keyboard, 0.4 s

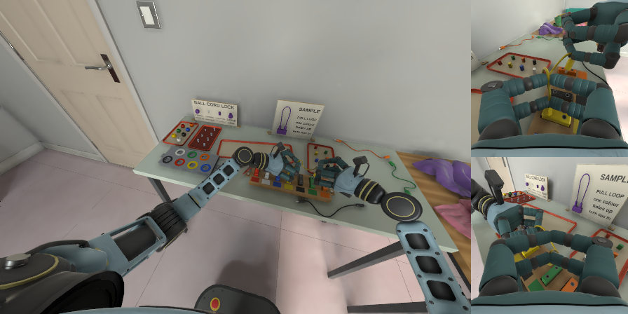R 277 401 359, -53 24 82, 84 0 54, 0, tips 19 -3 109, 19 6 111, -19 5 110, -19 -5 110. L 236 439 385, 97 25 3, 3 1 -100, 0, tips 19 6 110, 19 -9 109, -19 -5 108, -19 5 108. Base. Camera 513, 0 71 71, 100 0 0

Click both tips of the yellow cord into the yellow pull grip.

L> d1 r9 thumb 0 20 10 index 0 -22 15 middle 0 -23 15 ring 0 22 15
